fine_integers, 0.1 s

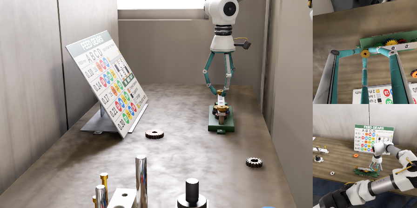R 203 -531 968, 0 0 -100, 99 11 0, 25, tips 0 -18 199, 17 10 200, -16 9 199. Base. Camera 1200 429 1324, -57 -77 -28, -80 60 -1
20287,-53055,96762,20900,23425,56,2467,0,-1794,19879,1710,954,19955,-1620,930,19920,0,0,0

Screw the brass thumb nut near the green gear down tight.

20256,-52958,96855,20182,24063,62,2645,0,-1867,19895,1810,1054,19955,-1720,1030,19920,18,-3,1
